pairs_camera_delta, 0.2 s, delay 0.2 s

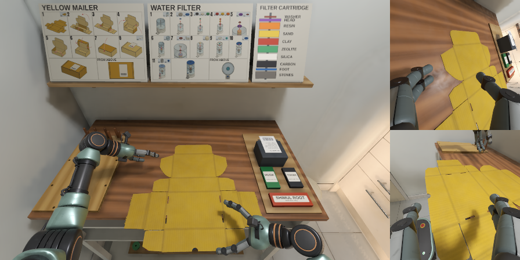R 101 321 581, -80 15 58, 29 -74 60, 126, tips 0 -74 145, 12 73 146, -12 73 147. L -209 119 776, 63 30 71, 77 -19 -61, 82, tips 0 50 146, 12 -49 147, -12 -49 147. Base. Head 0 41. Camera 1563, 0 -75 -66

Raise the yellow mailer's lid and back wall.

R: position x=-36 y=+56 z=-49 rotation rx=-4.7 ry=-12.0 rz=+10.3 thumb thumb_x=+0 thumb_y=+0 thumb_z=+0 index index_x=+0 index_y=+0 index_z=+0 middle middle_x=+0 middle_y=+0 middle_z=+0 | L: position x=+10 y=-2 z=+20 rotation rx=-11.7 ry=+0.9 rz=-24.8 grip=-8 thumb thumb_x=+0 thumb_y=-2 thumb_z=+0 index index_x=+0 index_y=+6 index_z=+0 middle middle_x=+0 middle_y=+6 middle_z=+0 | base forward=+0 left=+0 turn_left=+0.0
